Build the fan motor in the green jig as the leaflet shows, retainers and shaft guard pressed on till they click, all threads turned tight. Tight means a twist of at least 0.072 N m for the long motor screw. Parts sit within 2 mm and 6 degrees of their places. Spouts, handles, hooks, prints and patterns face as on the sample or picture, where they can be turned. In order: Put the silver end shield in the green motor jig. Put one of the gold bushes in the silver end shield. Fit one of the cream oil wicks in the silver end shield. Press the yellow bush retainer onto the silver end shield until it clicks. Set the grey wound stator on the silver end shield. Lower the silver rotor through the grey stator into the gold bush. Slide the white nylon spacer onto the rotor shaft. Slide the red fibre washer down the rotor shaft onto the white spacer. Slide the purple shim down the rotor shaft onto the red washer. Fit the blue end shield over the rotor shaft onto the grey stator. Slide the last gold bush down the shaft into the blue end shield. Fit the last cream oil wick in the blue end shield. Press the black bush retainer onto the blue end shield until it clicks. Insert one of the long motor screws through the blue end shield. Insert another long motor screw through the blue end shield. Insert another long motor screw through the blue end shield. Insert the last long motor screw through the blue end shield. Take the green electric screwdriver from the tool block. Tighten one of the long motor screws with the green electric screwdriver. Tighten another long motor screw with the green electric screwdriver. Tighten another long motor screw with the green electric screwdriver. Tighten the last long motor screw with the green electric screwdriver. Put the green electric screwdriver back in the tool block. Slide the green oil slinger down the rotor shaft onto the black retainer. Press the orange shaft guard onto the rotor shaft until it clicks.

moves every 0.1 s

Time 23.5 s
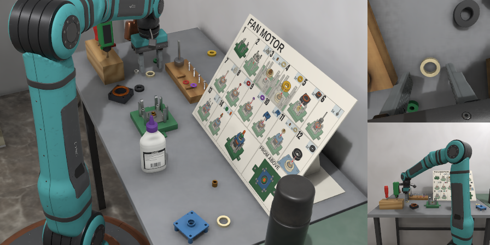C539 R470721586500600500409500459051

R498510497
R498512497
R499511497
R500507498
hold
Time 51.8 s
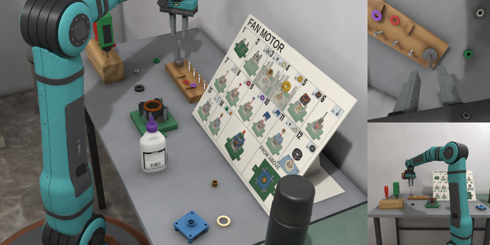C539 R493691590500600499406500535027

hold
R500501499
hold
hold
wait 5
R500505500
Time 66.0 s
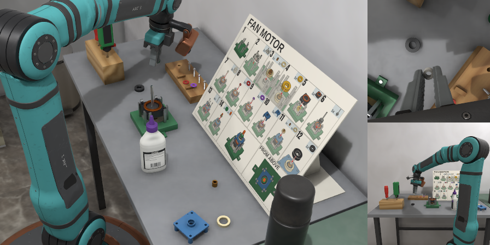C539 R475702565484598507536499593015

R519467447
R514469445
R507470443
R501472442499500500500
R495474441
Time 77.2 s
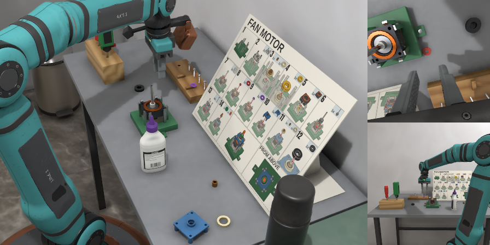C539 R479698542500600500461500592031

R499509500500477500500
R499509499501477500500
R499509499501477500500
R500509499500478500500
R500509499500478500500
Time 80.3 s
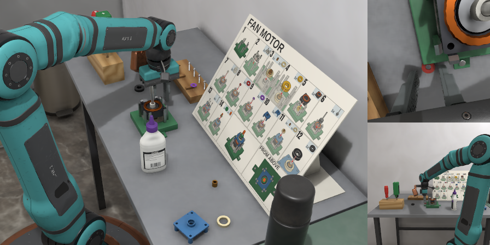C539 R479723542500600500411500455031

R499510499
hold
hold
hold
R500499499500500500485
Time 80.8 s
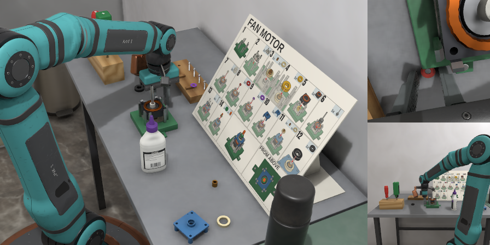C539 R479726542500600500411500455031

hold
hold
hold
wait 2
R499493499
R499486499
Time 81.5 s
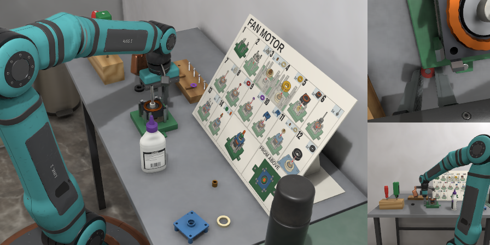C539 R479725542500600500411500455019

R499478499
R499472498
R498464493
R497456486500501500500
R495448479500502500500
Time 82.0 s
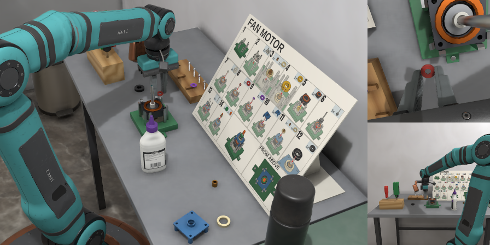C539 R479710539500600500411500455019

R494445473500503500500
R493444469
R492447467500502500500
R492455469499502500500
R493465473499502500500
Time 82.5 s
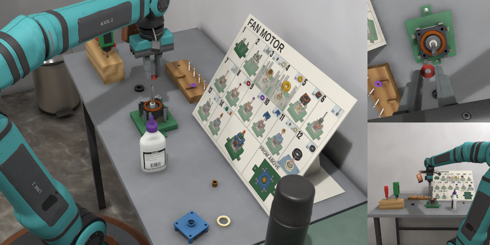C539 R476688526500600500409500458019

R495481480
R497494487
R498500493
R499501497
hold
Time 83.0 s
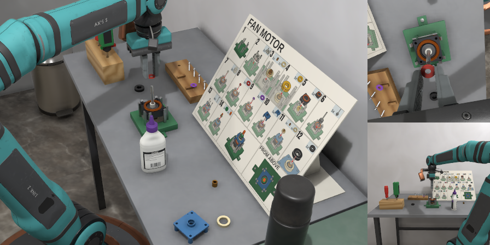C539 R475685522500600500409500459019

hold
hold
R499507500
R499514500
R499518499
R499516499
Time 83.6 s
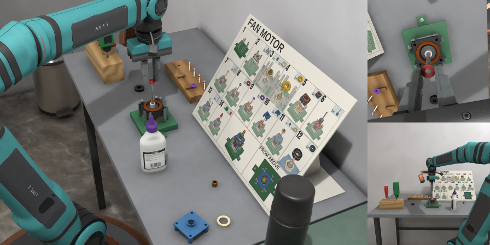C539 R475690522500600500409500459019

R499513499
R499510500
R499506500
hold
hold
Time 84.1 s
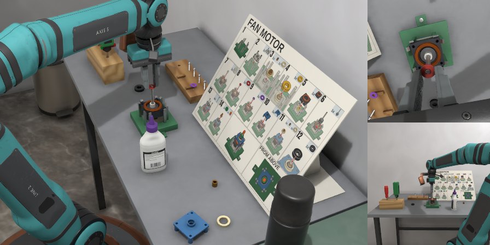C539 R474694522500600500409500459019

hold
R500504499
R500511499
R500519499
R499524499
R499525499
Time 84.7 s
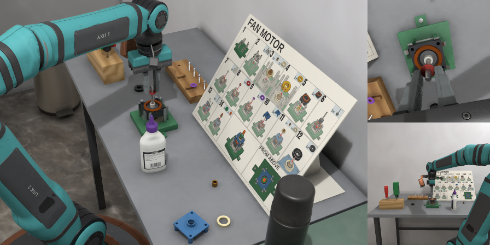C539 R475700522500600500409500459019

R499522499
R500516500
R499511499
hold
hold
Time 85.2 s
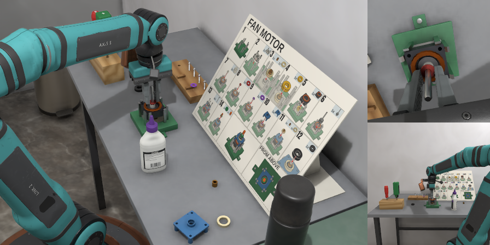C539 R475707522500600500409500459019

hold
R500499500500500500511
hold
hold
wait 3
R499493502
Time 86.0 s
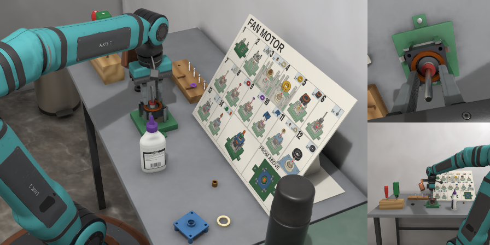C539 R475707522500600500409500459030

R499487508
R500484522
R502486537
R506492551
R512497559
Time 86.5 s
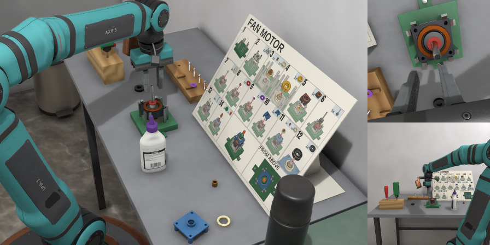C539 R476702533500600499409500459030

R523502558
R535506552
R547510540
R554513529501500500500
R553516519
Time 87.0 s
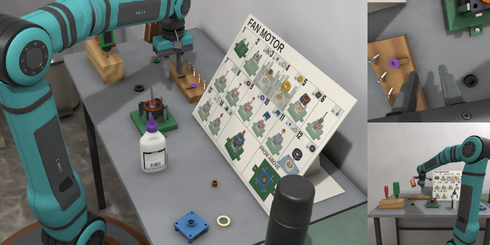C539 R489705554500600499409499459030

R546518511
R532519506
R517517502
R507511500
hold
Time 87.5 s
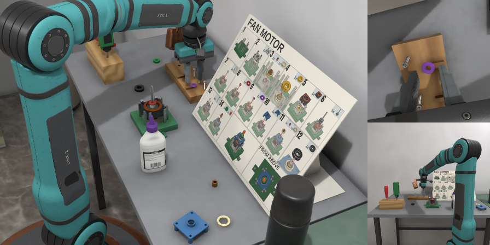C539 R505713558500600500409499459030

hold
hold
R499504499
R499509499
R499512499
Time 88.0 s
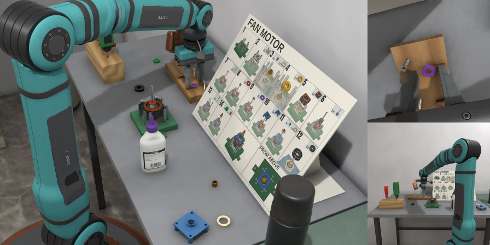C539 R505716558500600500409500459030

R500510499
R499506499
hold
R499501499500500500489
hold
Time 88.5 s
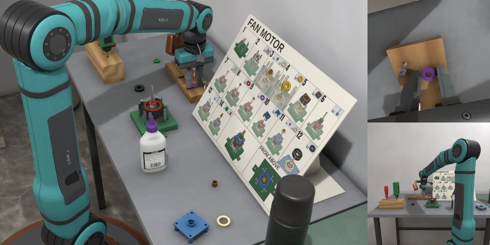C539 R505718558500600500409500459020

hold
hold
hold
hold
R499494498
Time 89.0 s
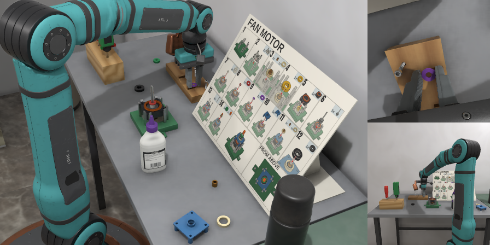C539 R505718558500600500409500459021

R497487496
R492477490
R486469483
R479463474
R475460468
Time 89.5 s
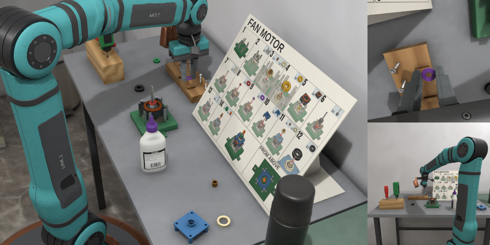C539 R501708553500600500409500459021

R471460463
R470462462
R468464461
R468465460
R467468459
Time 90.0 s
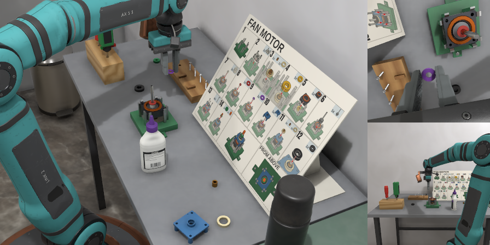C539 R486690535500600500409500459021

R468471460
R471478464
R475486469
R483498479
R490506488
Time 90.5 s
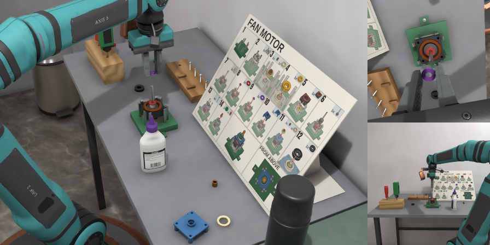C539 R475684521500600500409500459021

R496507495
hold
hold
hold
R500507500
R500514500
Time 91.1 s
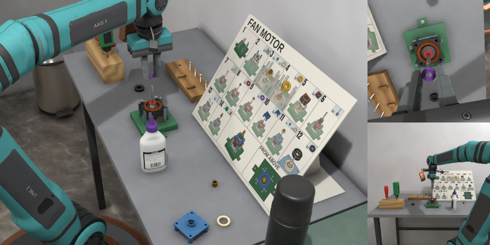C539 R475686521500600500409500459021

R499519500
R499518499
R499515499
R499511499
R499506499
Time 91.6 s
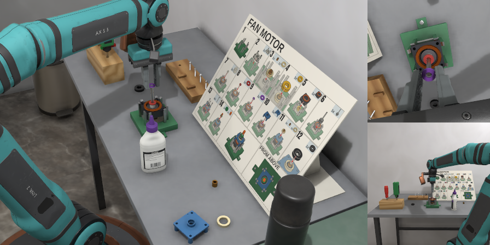C539 R475694521500600500409500459021

hold
hold
hold
R500507500
R500516500
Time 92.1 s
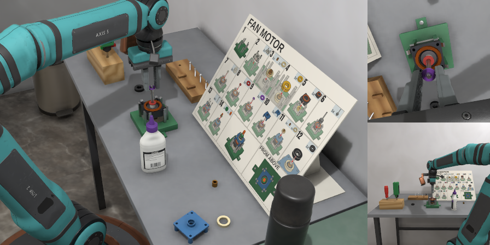C539 R475695521500600500409500459021

R500525500
R499528499
R499525499
R499517499
R499509499
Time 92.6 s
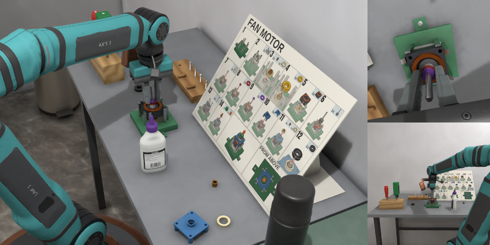C539 R475706521500600500409500459021

hold
hold
hold
R500499500500500500510
hold
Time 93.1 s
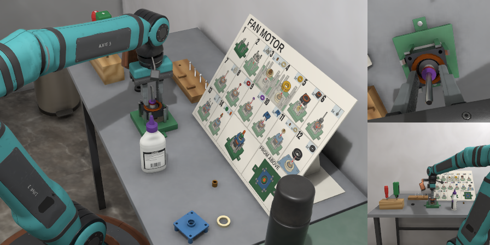C539 R475707521500600500409500459031

hold
hold
R499499499
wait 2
R502493496
R506488491500499500500
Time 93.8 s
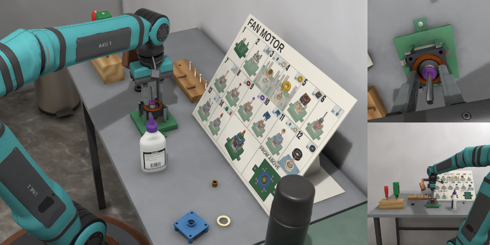C539 R476706520500600500409500459031

R514486479500497500500
R522489467500495500540
R535492461500495500540
R546495461500496499540
R554497462500497499519
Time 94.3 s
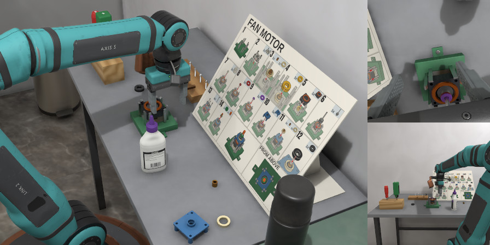C539 R487702508499600501411500454079

R555499460499497499500
R551501454499497500500
R545501449499496499500
R537503443499495499500
R529503438499494499500
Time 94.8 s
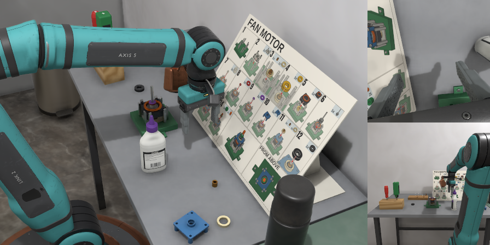C539 R510703485499600501415500448079

R520504435499494499500
R513505433499495499500
R504506432499495500500
R497507431499495500500
R490508432499494500500
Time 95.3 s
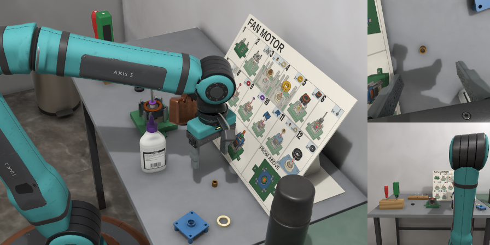C539 R513705456499600501419500441079

R485509433499495499500
R481510434498495499500
R478511436498495500500
R478512442498496500500
R480514450499497500500
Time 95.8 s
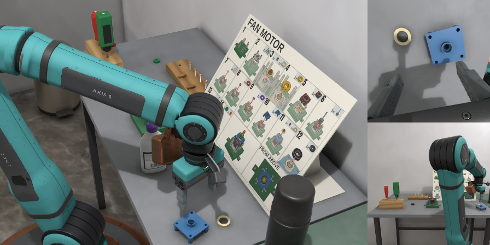C539 R506710431500600501424501435079

R486515465
R491515478
R495511490
hold
hold
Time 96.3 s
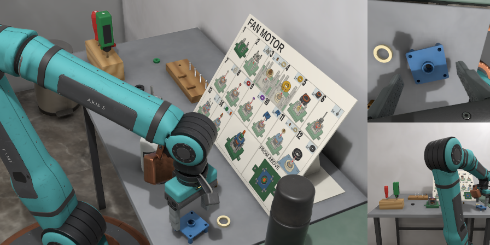C539 R502715421500600500425500434079

hold
R500505499500499500500
R501510499
R501515499
R500516499
R500514499
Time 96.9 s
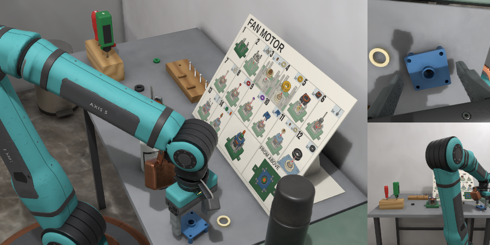C539 R502720421500600500425500434079

R500511499
hold
hold
R499500500
R499500500500499500467
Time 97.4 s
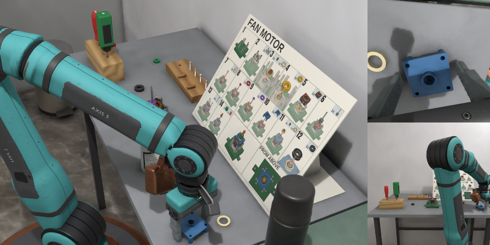C539 R502723421500600500425500434079

hold
hold
hold
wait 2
R499491499
R500481500500501500500
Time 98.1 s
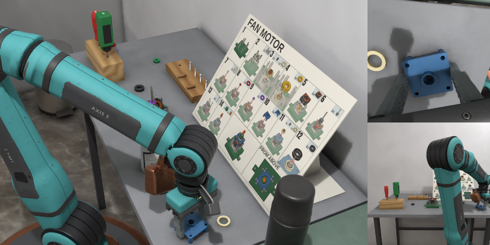C539 R502722421500600500426500433059

R500468507
R501459516500502500500
R502454530500503500500
R503455542500504500500
R503460552500505500500
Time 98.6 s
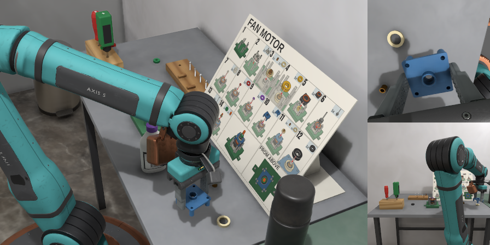C539 R503706430500600499423499436059

R502465558501506500500
R500471562501506500500
R498475564501505500500
R495477565501505500500
R492480565502505500500
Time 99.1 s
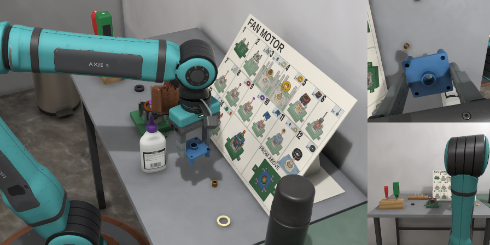C539 R503693457500600498418499443059

R488482565502506500500
R485484563502506500500
R480487562501505500500
R477488561501505500500
R473490560501505500500
